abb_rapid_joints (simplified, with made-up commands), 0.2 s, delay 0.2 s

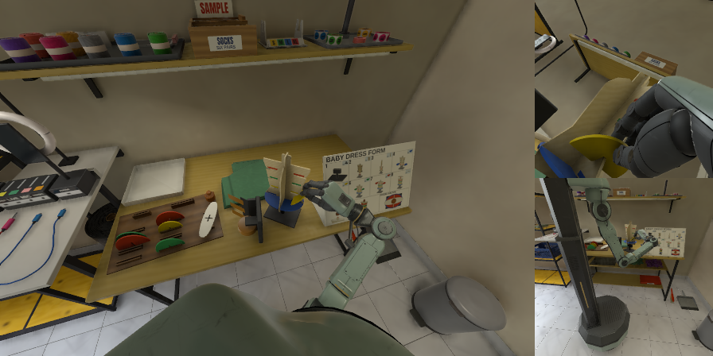R joints -6 15 103 100 -92 -68, 469 299 989, -12 86 -49, -20 46 86, 0, tips 17 49 148, 30 65 149, 7 67 150, -13 52 68. Torso joints 539. Base. Head 51 46. Camera 82 61 1521, 44 54 -72, 77 -63 0
MoveAbsJ [-6.1,15.2,102.6,99.6,-92.2,-68.2], v10, fine, tool0;
g_MoveTo 0.0;
Set_thumb [16.8,48.6,147.7];
Set_index [30.0,65.0,149.2];
Set_middle [6.7,67.1,150.1];
Set_ring [-13.5,52.2,67.6];
Set_torso [539.0];
Set_base [0.0,0.0,0.0];
Set_head [50.6,45.9];

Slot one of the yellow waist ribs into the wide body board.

MoveAbsJ [-6.7,12.3,94.4,111.7,-88.5,-75.7], v300, fine, tool0;
Set_thumb [22.8,76.6,134.7];
Set_index [27.2,50.9,143.0];
Set_middle [6.7,50.1,141.1];
Set_ring [-13.5,52.3,67.7];
